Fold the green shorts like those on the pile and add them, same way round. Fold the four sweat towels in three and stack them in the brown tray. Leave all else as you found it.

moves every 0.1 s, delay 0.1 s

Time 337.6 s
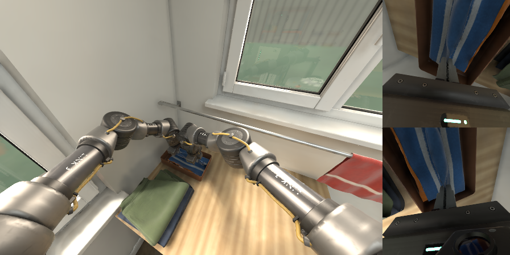C539 R508670374518595525545470584002e534577319 L476670392503595533455530416003e438571332 E503539

R494512486495499504500 L493511486495500504500
R493510487496499504500 L493510486496499504500
R492510486497499504500 L493510486496499504500
R493509486497500504500 L493509487496500503500
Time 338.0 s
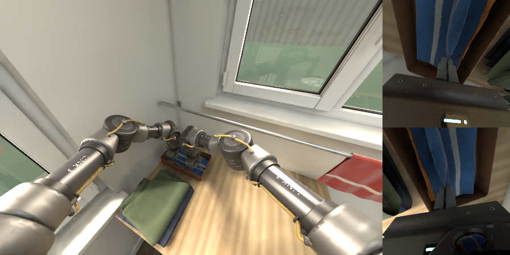C539 R505674369513597519546477586002e536579319 L474674387499596527454523414003e438574331 E503539

R495508489498500504500 L494508489
R497505494 L496505493
R498502497
hold
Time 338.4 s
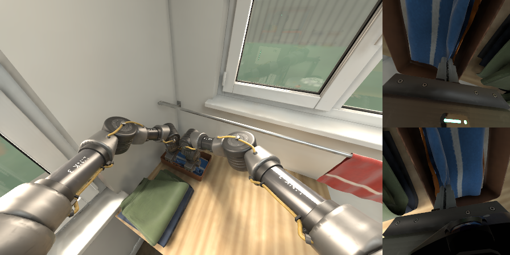C539 R503677365509598517546481586002e539581319 L471677383497597524453520414003e437575331 E503539

hold
hold
R501500501500500500520 L501499500499499500522
R502500501 L501499501
hold
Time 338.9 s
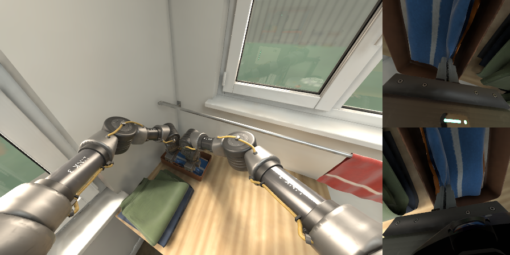C539 R503677365509598517546481586002e539581319 L471677383497597523453519414007e437575331 E503539

R501497500500500500521 L500498500
R500486500 L500486499
R500473500 L500473499501500501500
R501462498501500499500 L501461497502500501500
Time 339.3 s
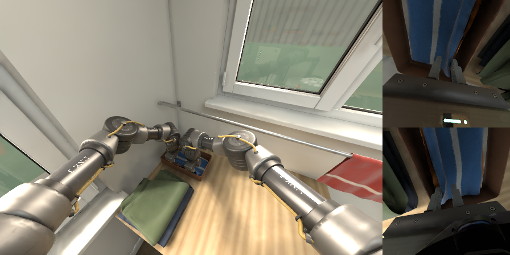C539 R504675365509598517546481587023e540580320 L472676383497597523454519413025e437574331 E503539

R503458494501500499503 L502458493502500501503
R504457492501500499500e517469508 L502457492502500500500
R504457491501500499500e513464507 L503458492
R505460491501500499500e511460505 L503460492501500499500
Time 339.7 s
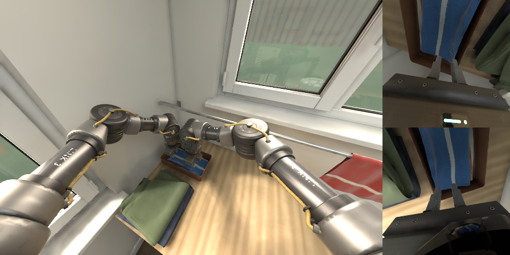C539 R505660364510598519546479586026e546570323 L472660381496597526454521414028e432563333 E503539

R505466492501500499500e508461504 L502465492
R504479494e505474502 L501478494
R501491497 L501491497500500500500
hold
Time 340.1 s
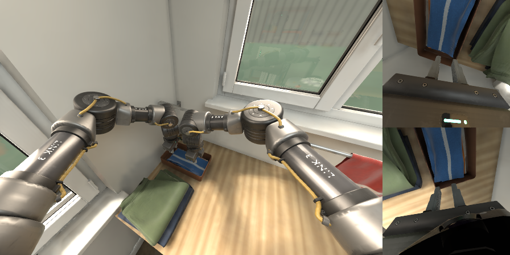C539 R506647361511597521546477586026e549556325 L473646379497596527454522414028e428553333 E503539

R500501501
hold
hold
R503486498501496500503e505482500 L504487495501496499500
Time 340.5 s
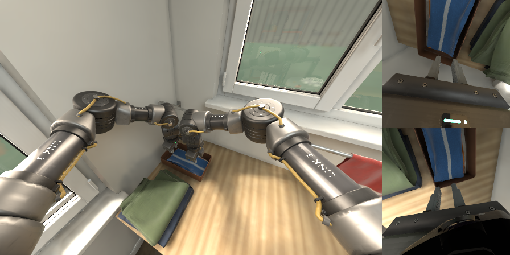C539 R506647361511597520546477586026e549556324 L473647378497596527454522414028e428553333 E503539

R507472497503491500500e512467500 L509474491503491498503
R510460497504488499500 L513463488504488497500
R511459496503487499500 L514461486504488497500
R511458497503486499500 L515459487504488497500e509471497
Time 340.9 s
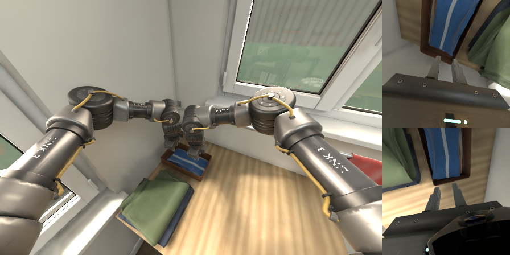C539 R508638360509597524537474589029e554546324 L476639375496596529463526411031e428549332 E503539

R512456498504486499500e523461493 L516458488504487497500e515460494
R512454499504485499500e523458490 L517456488504486497500e520452490
R514452499504485499503e525460488 L517454487504485497500e521452488
R515450501504484499500e528463487 L518451487504485497500e523451484
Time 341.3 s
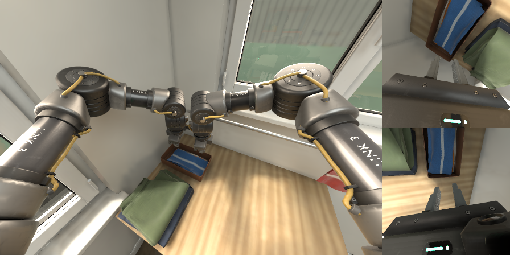C539 R513621359505595530519469593029e562531322 L482622371495594534480532408031e432534330 E503539

R517450504504484499500e530466486 L518451488504485496503e524453481
R518452507504484499500e530470484 L519454489504485496500e525454478
R519453509505484499500e532472483 L520454490504484496500e526459477
R521455511505483499500e533476483 L522456490504484496500e529462475
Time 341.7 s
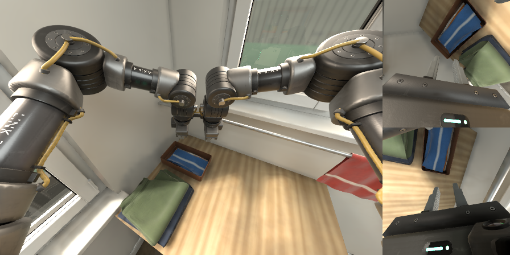C539 R519601361499593536498464593032e574518316 L489603366492592538501539408034e441515323 E503539

R524456516505483499500e534479482 L524456491505483496500e530467475
R526462520505483499500 L523462492505484496500e532470473
R527469523505484499503 L522468494504485497500e530479476
R526477526504486499500 L520475498504487497500e527487482
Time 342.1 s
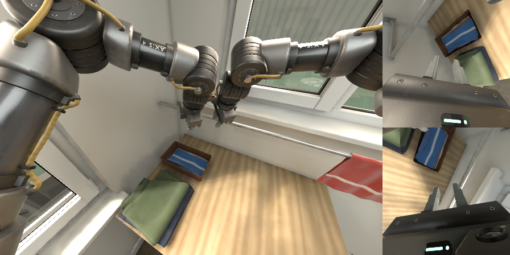C539 R528585366492591542477458588032e586509310 L498587362488590542523544413034e453502313 E503539

R525483528503488499500 L518480501503489497500
R524490531503490499500 L516485504503491497500
R522494530503491499500 L514488505502492498500
R515497520 L510493503502495499500
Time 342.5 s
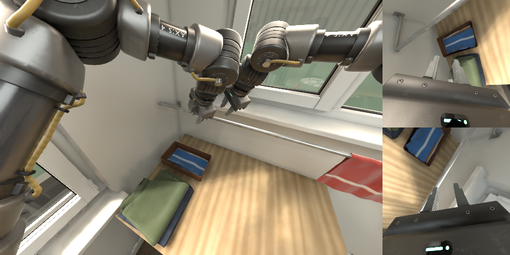C539 R538577377485589544462454580035e594509307 L505578362485589544539546420034e462499308 E503539

R507498508 L504497501
hold
hold
hold
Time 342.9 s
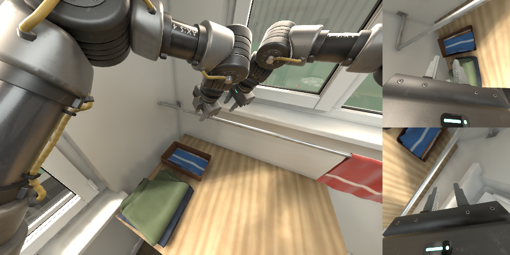C539 R542577382484588544458453578035e596511307 L507577363484588544542547423034e465499306 E503539

hold
hold
L501501500
R499500500500499500500
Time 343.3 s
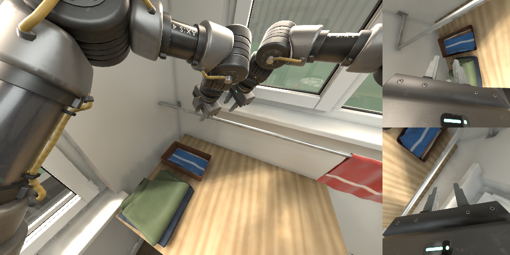C539 R542577382484588545458453578035e596511307 L507577363484588545542547423034e465499306 E503539

hold
R499500500
hold
hold
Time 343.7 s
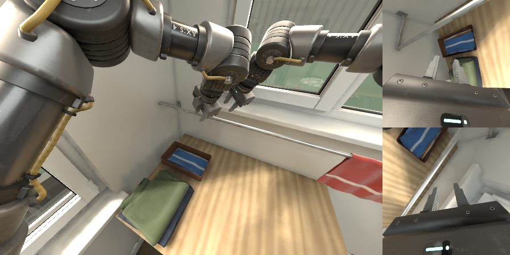C539 R542577382483588544457453577035e596511307 L507577363484588545542547423034e465499306 E503539

B500500498
B501500491
B502500481
B504500470
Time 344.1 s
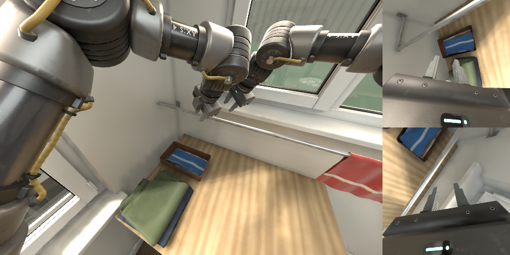C539 R542577382484588544457453577035e596511307 L508577363484588545542547423034e465499306 E503539

R503500500 L503500501 B505500461
B506500452
R503500499 L502500500 B507500443
R502500499500501500500 B508500436
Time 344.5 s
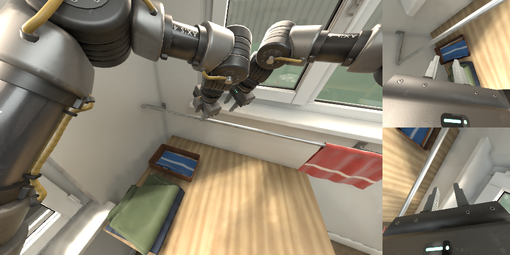C539 R542577382484588544457453577035e594511308 L508577363484588544542547422034e464500305 E503539

R501499499 L501499499 B509499429
B509499424
B510499420
R501500499 B510499417
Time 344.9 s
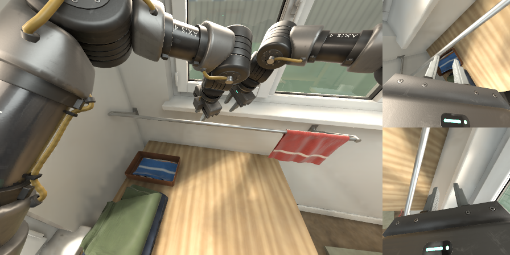C539 R543577382484588544458453578035e594511309 L508577363484588544542547423034e464500305 E503539

L501500499 B511499415
B511499413
B511499415
B510499416
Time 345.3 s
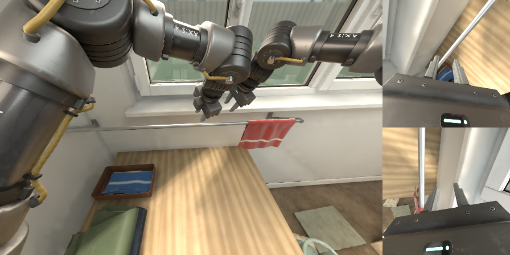C539 R543577382484588544458453578035e594511309 L508577363484588544542547423034e463500305 E503539

B510499420
B509499423
B509499430
B508499436
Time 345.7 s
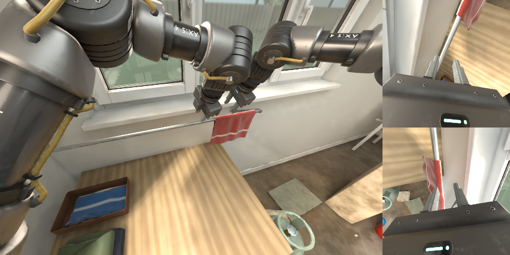C539 R543577382484588544458453578035e594511308 L508577363484588544542547423034e464500305 E503539

L498499500 B507499443
R498500500 B506499451
B505500462
L498500499 B504500471
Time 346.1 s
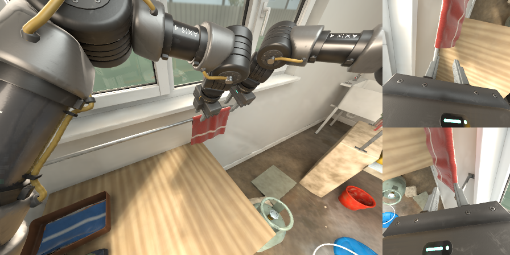C539 R542577382484588544458453578035e595511308 L508577363484588544542547423034e464500306 E503539

R498499500 B502500480
R497499500 B501500490
R497499500500499500500 L498499500
hold
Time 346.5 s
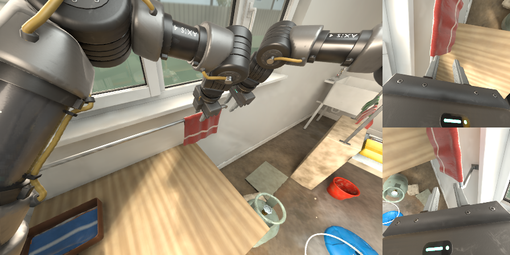C539 R542577382484588544458453578035e596511307 L508577363484588545542547423034e465500306 E503539

hold
hold
hold
R498501508499500500500 L498501507499500500500
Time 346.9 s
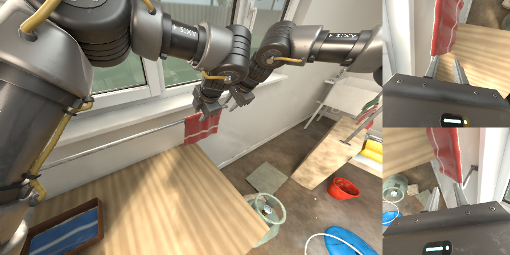C539 R542577382483588544457453577035e596511307 L507577363484588544542547423034e465499306 E503539

R494503517499499499500 L495503514499499499500
R491507523498499499500 L492507521498499499500
R490509525498499498500 L491509523498499498500
R490511524497500498500 L490511523497499499500
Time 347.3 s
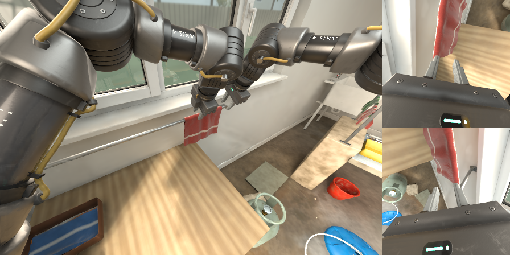C539 R540578388484589542456455578035e591512310 L506578369484589543544545422034e465502309 E503539

R490512522 L491512521497499498500
R489515521498500499500 L490515519497500498500
R489518519497500498500 L489518518498500498500
R490521516497500498500 L490521516498500499500
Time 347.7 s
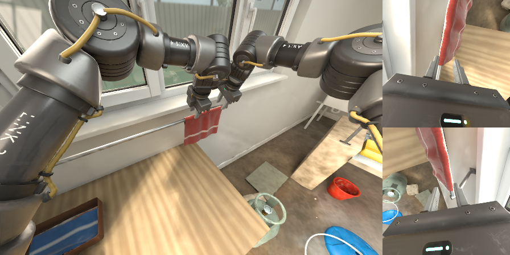C539 R536583397485591539455459579035e579517315 L502584377486591539545541421034e463507313 E503539

R492522513498500498500 L492523513498500499500
R495523509499500499500 L495523509498500499500
R497520505 L497521505
R499513502500500500500 L499513502
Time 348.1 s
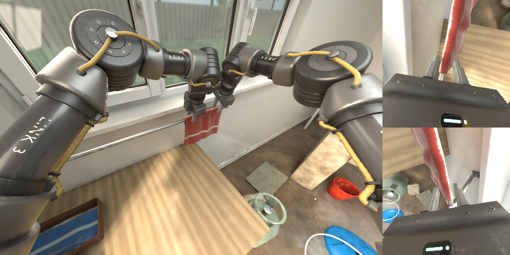C539 R533592402487592536454462581035e569523319 L499593382487592536546538419034e462513317 E503539

R500505501
hold
L500499499
hold
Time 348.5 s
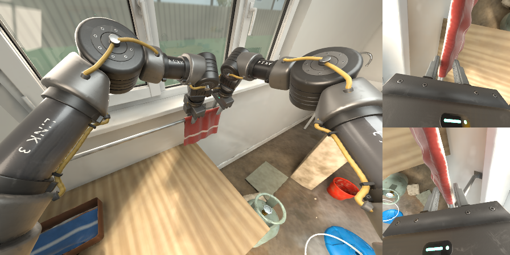C539 R533595402487592536454462580035e568526320 L499595382487592536546538420034e461516319 E503539

hold
R500500499
R501500497 L501501498
R502501495 L501501497
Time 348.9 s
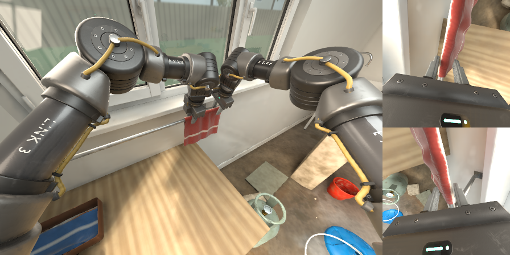C539 R533595402487592536454462580035e568526320 L499595382487592536546538420034e461516319 E503539

R503501496
R502501497
R502501498 L501500499
R501502498
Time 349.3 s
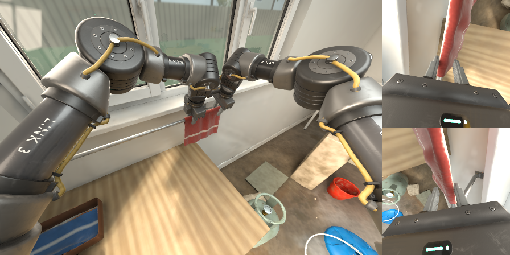C539 R533595401487592536454462580036e570525320 L499595381487592536546538420034e461516319 E503539

R501503499 L501502499
R500506499 L500504500
R500507500 L500507500
R500508500499500500497 L500507500
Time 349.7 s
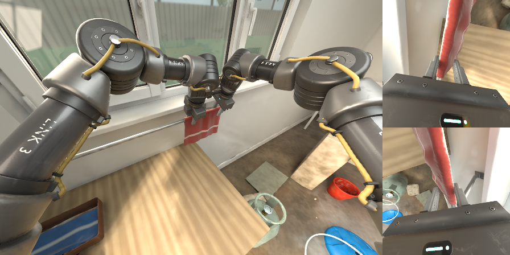C539 R533596401487592537454462580036e571526320 L499596382487592536546538420034e462516319 E503539

R501508500 L500507500
R501507499 L500506500
R501507499 L500506500
R501507500 L501506500
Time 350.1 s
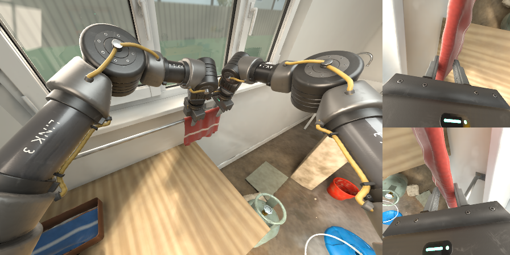C539 R533598402487592536454462580034e570528320 L499599382487592536546538420034e462518319 E503539

R501508500 L501506500
R501509500 L501506500
R501508500 L501507500
R501507500 L501506500
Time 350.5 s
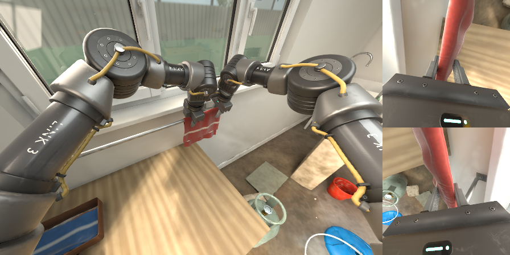C539 R532601403487592536454462580035e569529321 L498601383487592536546538420035e462519320 E503539

R502505499 L501504499
hold
hold
hold
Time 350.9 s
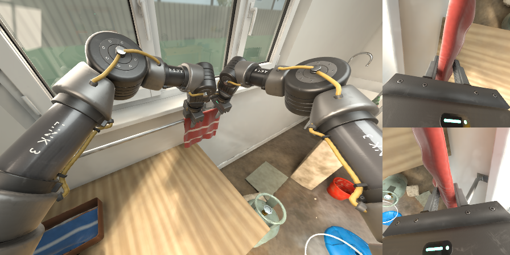C539 R532602403487592536454462580034e568531321 L498602383487592536546538420035e461520321 E503539

hold
hold
hold
hold
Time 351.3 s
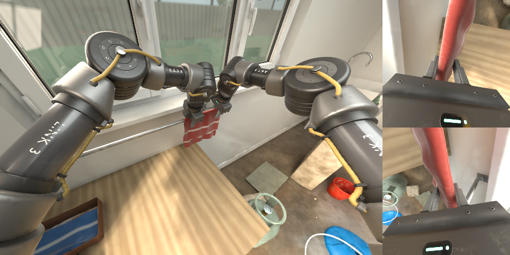C539 R532602403487592536454462580034e568531321 L498602383487592536546538420035e461520321 E503539

hold
hold
hold
hold
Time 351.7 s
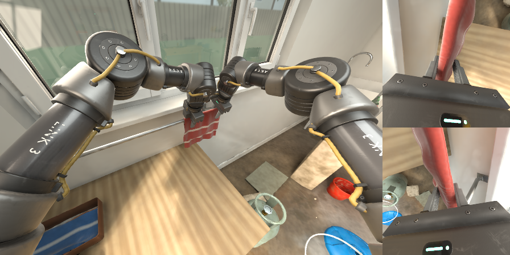C539 R532602403487592536454462580034e568531321 L498602383487592536546538420035e461520321 E503539

hold
hold
R501501498500500500504 L501499499500500500504
R499499502 L499498503
R497497506 L497496507
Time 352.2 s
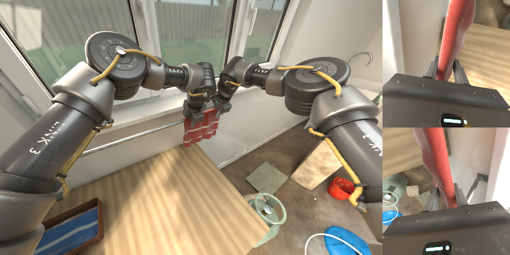C539 R532602403487592536454462580034e568531321 L498602383487592536546538420035e461520321 E503539

R494495511 L494494512
R492495512 L492494513
R493496510 L492495511
R495496507 L495496507
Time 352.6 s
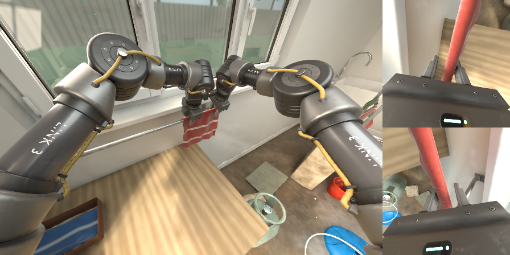C539 R530601407487592536454462580038e560532322 L496600388487592536546538420039e461521322 E503539

hold
L496498505
R497500503 L495500504
L495500503
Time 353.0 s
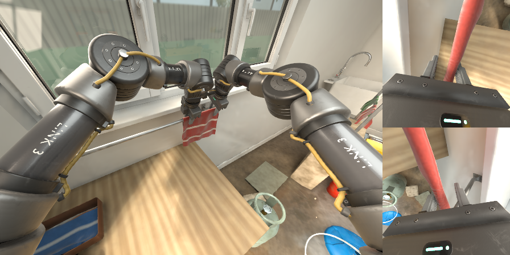C539 R529600409487592536454462580040e556534323 L495600389487592536546538419041e460521322 E503539

R497498502 L496498503
R497496501 L496496502
R499494501 L497494502
R499493500 L498492501
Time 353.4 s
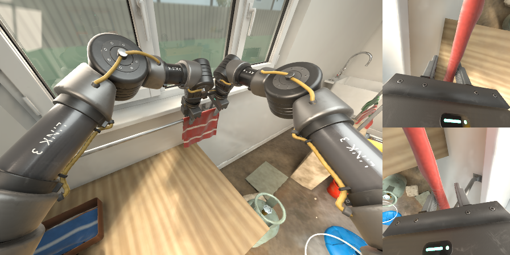C539 R529600408487592536454462580040e557533323 L495600388487592536546538419040e460521322 E503539

R499492500 L498492501
R498493500 L498492501
R498493500 L498493501
R498493500 L498493501
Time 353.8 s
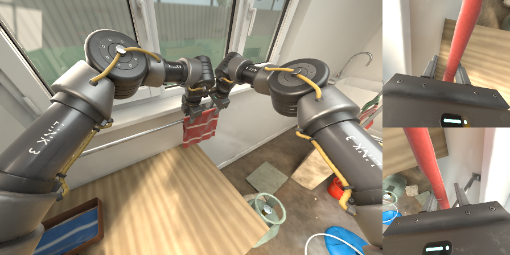C539 R530598407487592536454462580040e559531322 L496597387487593536546537419040e461519321 E503539

R499492500 L497493500
R499493500 L497493500
R499493500 L497493501
R499493500 L498494501
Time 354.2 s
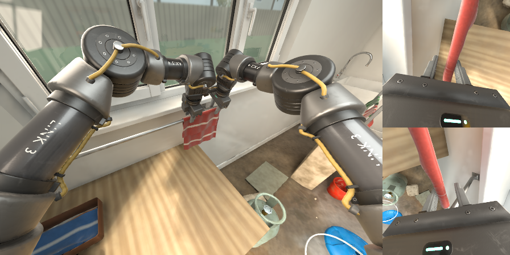C539 R530596406487593536454463580039e560530322 L497595386487593536546537419040e461518320 E503539

hold
hold
hold
R498499502500500500497 L497498503501500500497
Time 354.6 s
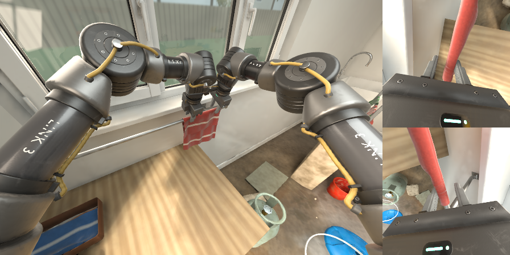C539 R531594406487593536454463581039e561528322 L497594386487593535546537419040e461517320 E503539

hold
hold
R497498503501500500497 L497497503501499500497
hold
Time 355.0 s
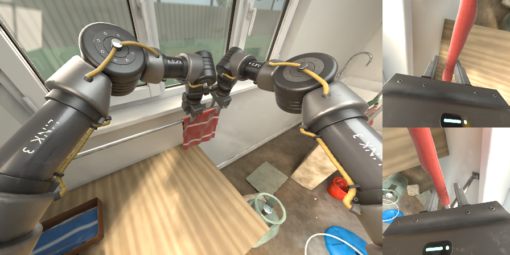C539 R531594406487593535454463581037e560529322 L497594386488593536546537419038e461517320 E503539

R497498503501500500497 L497497504501500500497
hold
R497498504501500500497 L496498505501500500497
R497498504
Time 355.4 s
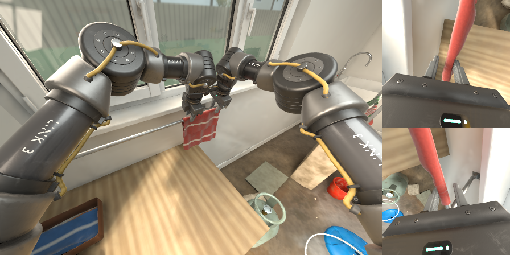C539 R531594405488593535454463581034e560529322 L497594386488593535546537419035e460517320 E503539

R497498504501500501497 L495498505501499500497
hold
R496498505501500501497 L495498506501499500497
hold
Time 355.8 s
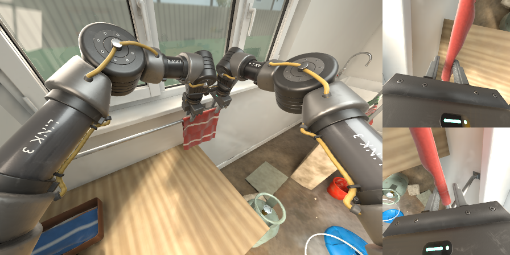C539 R531594405487593535454463581032e560529322 L497594385488593535546536419033e460517320 E503539

R496498505501500500497 L495498506501500500497
hold
R496497506502499500497 L495498506502500501497
hold
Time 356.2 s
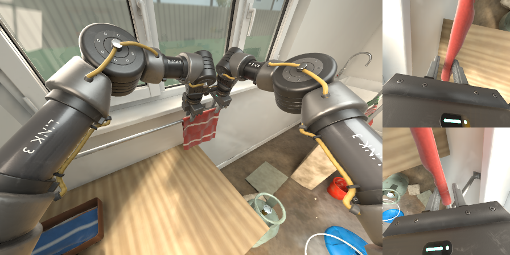C539 R531595405488593534454464581030e559529322 L497594385488593534546536419031e460517321 E503539

R495497506502500501497 L494498507502499500497
R495497506501500501497 L494498507501499500497
R495497506501500500497 L494498507501499500497
R495497506502500500497
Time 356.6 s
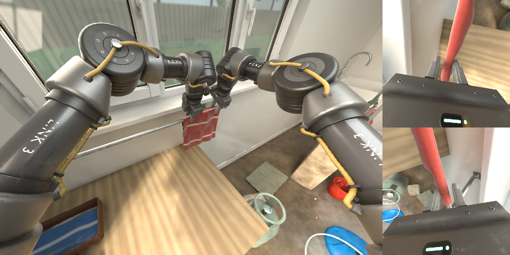C539 R531595405488593535454464581029e559529322 L497594385488593535546536419030e460517321 E503539

R495497506502500500497 L494497507502500500497
L494497507502500500497
R495497507501500501497 L494497507502499500497
hold
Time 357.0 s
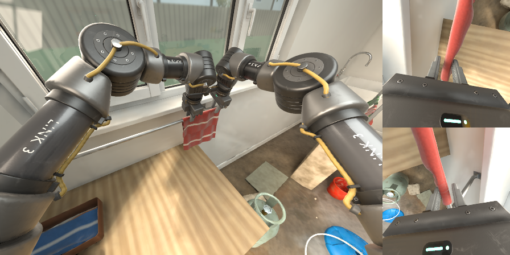C539 R531595405488593535454464581028e559529322 L497594385488593535546536419029e460517321 E503539

R495497507502500501497 L494498508502499501497
L494498508502500501497
R495497507502499500497 L494497508502500501497
R495497507502499500497 L493497508502500500497
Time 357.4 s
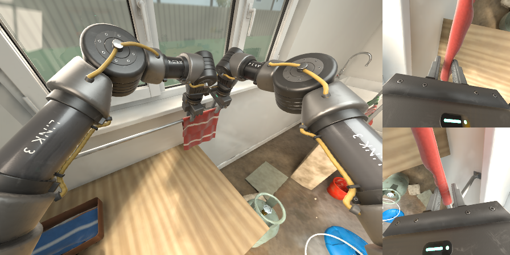C539 R531595405488593535454464581027e559529322 L497594385488593535546536419028e461518321 E503539

R495497507502500501497 L493497508502499500497
R495497507502500501497 L493497508502499500497
R495497507502500501497 L493497508502499501497
R494497507502500500497 L493497508502499500497
